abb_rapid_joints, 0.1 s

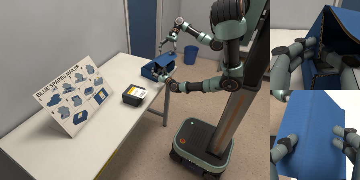R joints 6 -4 106 44 -102 8, 451 -46 176, 6 73 -68, 99 4 14, 60, tips 0 -40 145, 12 37 147, -12 38 146. L joints -24 -6 87 135 -37 -50, 455 111 100, 92 -38 5, -38 -92 10, 0, tips 0 8 145, 12 -5 146, -12 -8 146. Torso joints 810. Base. Camera -32 981 750, 47 -60 -64, -82 -57 -6
T_ROB_R: MoveAbsJ [5.6,-4.2,106.4,44.4,-102.0,7.9], vmax, fine, tool0;
T_ROB_R: g_MoveTo 60.4;
T_ROB_R: Set_thumb [0.0,-39.5,145.4];
T_ROB_R: Set_index [11.5,37.5,146.5];
T_ROB_R: Set_middle [-11.5,38.5,146.3];
T_ROB_L: MoveAbsJ [-23.8,-6.0,87.1,135.1,-36.6,-50.3], vmax, fine, tool0;
T_ROB_L: g_MoveTo 0.0;
T_ROB_L: Set_thumb [0.0,8.2,145.2];
T_ROB_L: Set_index [11.5,-5.3,145.7];
T_ROB_L: Set_middle [-11.5,-7.8,145.8];
Set_torso [810.1];
Set_base [0.0,0.0,0.0];

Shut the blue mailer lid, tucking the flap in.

T_ROB_R: MoveAbsJ [4.8,-4.1,104.7,44.1,-100.2,6.0], vmax, fine, tool0;
T_ROB_R: Set_thumb [0.0,-39.3,145.3];
T_ROB_R: Set_index [11.5,37.8,146.5];
T_ROB_R: Set_middle [-11.5,38.7,146.3];
T_ROB_L: MoveAbsJ [-23.7,-5.9,87.0,135.1,-36.7,-50.1], vmax, fine, tool0;
T_ROB_L: g_MoveTo 0.2;
T_ROB_L: Set_thumb [0.0,-14.9,131.9];
T_ROB_L: Set_index [11.5,6.6,139.8];
T_ROB_L: Set_middle [-11.5,15.1,133.8];
